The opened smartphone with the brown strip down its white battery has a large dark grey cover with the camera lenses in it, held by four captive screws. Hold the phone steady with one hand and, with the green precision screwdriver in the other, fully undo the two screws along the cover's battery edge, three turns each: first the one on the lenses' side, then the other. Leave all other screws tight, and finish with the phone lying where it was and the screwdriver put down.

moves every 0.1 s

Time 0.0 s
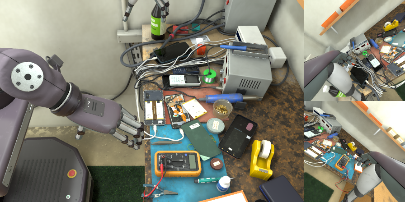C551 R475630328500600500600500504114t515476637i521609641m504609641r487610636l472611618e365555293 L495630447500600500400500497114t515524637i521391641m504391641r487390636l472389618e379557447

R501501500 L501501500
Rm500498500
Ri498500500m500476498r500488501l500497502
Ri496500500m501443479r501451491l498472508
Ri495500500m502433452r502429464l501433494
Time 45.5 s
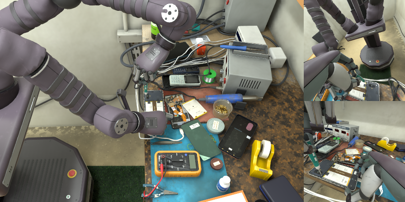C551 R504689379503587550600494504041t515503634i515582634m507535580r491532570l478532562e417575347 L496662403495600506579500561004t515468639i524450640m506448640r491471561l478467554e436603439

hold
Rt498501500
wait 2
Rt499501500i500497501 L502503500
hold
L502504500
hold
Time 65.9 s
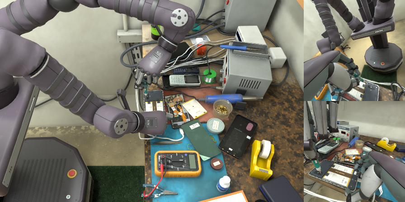C551 R504688379504586550600493504041t514502635i516581634m507535580r491532570l478532562e417575347 L497666403489599501567507574003t515467639i524451640m507446641r491471561l478467554e436599432

L500505502500464500500
L501505502500460501500
Rt500501500 L500505502500455501500
L500505502500452501500
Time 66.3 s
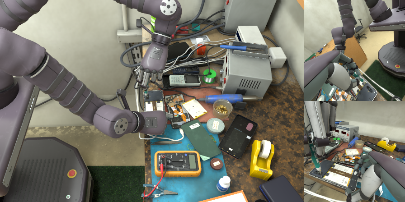C551 R504688379504586550600493504040t514503634i515581634m507535580r491532570l478532562e417575347 L497666403489599496526507596003t515467639i524451640m507446641r491471561l478467554e428589441

L499505502500450501500
L499505502500450501500
Ri499499501 L499505502500450501500
L499505500501451501500
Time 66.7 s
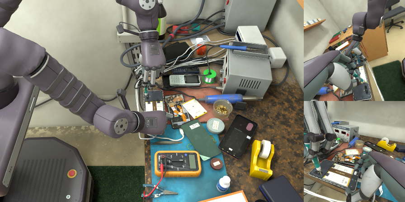C551 R504688379504586550600493504040t514503634i515581634m507535580r491532570l478532562e417575347 L496666404492599490466507594003t515467639i524451640m507446640r491471561l478467554e415576445

L499505500501456501500
Ri500499500 L498506500500462500500
L498506501500468500500
Rt499500500 L498506501500472500500
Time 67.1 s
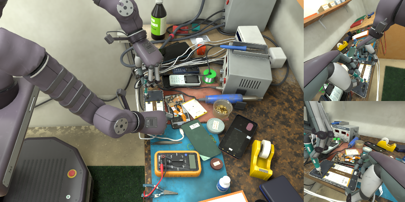C551 R504688379504586550600493504040t514503634i515581635m507535580r491532570l478532562e417575347 L496666404497599488425506566003t515467639i524451640m507446640r491471561l478467554e405567441

L500505499501476501500
L500505499501479501500
L500505498501481501500
L500506500500483501500
